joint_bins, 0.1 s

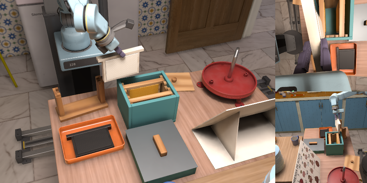R joints 16 34 27 75 -6 90 56, 615 101 307, -7 57 -82, 99 13 1, 20. Torso joints 483. Base. Camera 1419 -116 878, -70 25 -67, 31 95 2

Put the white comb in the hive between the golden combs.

121 133 131 121 127 122 141 56 128 128 128 128
